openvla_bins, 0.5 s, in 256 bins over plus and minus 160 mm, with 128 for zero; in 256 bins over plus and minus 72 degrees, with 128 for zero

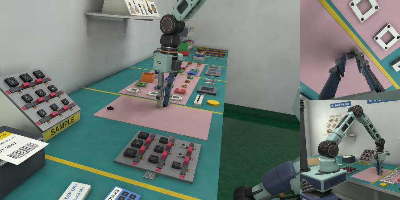R 53 2 894, -9 93 35, 71 -19 68, 27. Base. Camera 330, 8 -94 -34

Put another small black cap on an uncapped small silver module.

128 128 128 128 128 128 23 128 128 128
